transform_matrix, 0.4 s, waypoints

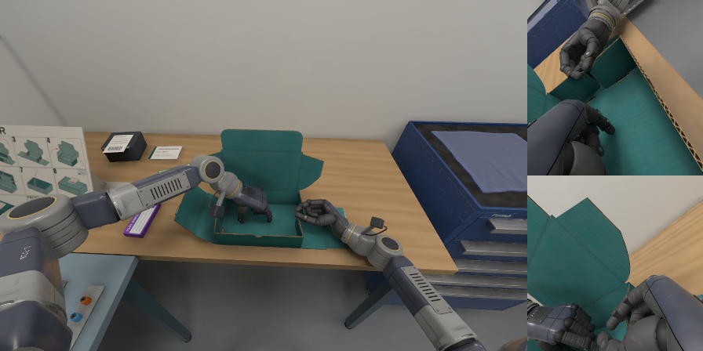R 487 -106 64, 4 100 -7, 100 -3 5, 0, tips 22 36 122, 18 56 123, 6 44 70, -10 41 62, -21 40 56. L 494 24 17, 1 1 -100, -4 100 1, 43, tips 14 -9 125, 14 -90 126, 6 -44 73, -10 -40 65, -22 -40 58. Base. Camera 107 -1 587, 72 0 -70, -1 -100 0
right matrix: -0.052 0.998 0.035 0.487 0.071 -0.032 0.997 -0.106 0.996 0.054 -0.069 0.064; gripper: 0.000; thumb: 0.022 0.036 0.122; index: 0.018 0.056 0.123; middle: 0.006 0.044 0.070; ring: -0.010 0.041 0.062; little: -0.021 0.040 0.056
left matrix: -0.999 -0.041 0.009 0.494 -0.041 0.999 0.007 0.024 -0.009 0.006 -1.000 0.017; gripper: 0.043; thumb: 0.014 -0.009 0.125; index: 0.014 -0.090 0.126; middle: 0.006 -0.044 0.073; ring: -0.010 -0.040 0.065; little: -0.022 -0.040 0.058
base: 0.000 0.000 0.000

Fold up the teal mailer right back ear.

right matrix: -0.036 0.999 0.031 0.491 0.078 -0.028 0.997 -0.107 0.996 0.038 -0.077 0.050; gripper: 0.015; thumb: 0.016 0.026 0.124; index: 0.016 0.067 0.125; middle: 0.006 0.044 0.071; ring: -0.010 0.040 0.064; little: -0.021 0.040 0.058
left matrix: -0.999 -0.037 -0.001 0.494 -0.037 0.999 0.019 0.029 0.001 0.019 -1.000 0.022; gripper: 0.058; thumb: 0.015 0.004 0.124; index: 0.015 -0.098 0.125; middle: 0.006 -0.044 0.074; little: -0.022 -0.039 0.059
